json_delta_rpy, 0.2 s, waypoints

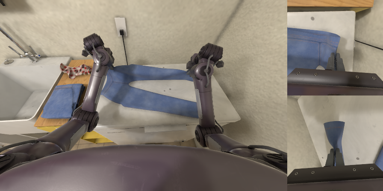R 579 -282 972, 45 -6 -89, -88 11 -45, 4. L 628 209 967, 36 -5 -93, 92 -12 36, 4. Base. Head 0 56. Camera 127 0 1387, 55 0 -83, 0 -100 0

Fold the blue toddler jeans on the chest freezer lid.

{"right": {"position": {"x": -22.4, "y": 2.8, "z": 1.1}, "rotation": {"roll": -0.1, "pitch": -0.3, "yaw": 0.0}}, "left": {"position": {"x": -15.5, "y": 2.9, "z": 2.1}, "rotation": {"roll": 0.1, "pitch": -0.1, "yaw": 0.1}}, "base": {"forward": -0.8, "left": -0.1, "turn_left": 0.0}, "head": {"pan": -0.4, "tilt": 0.0}}
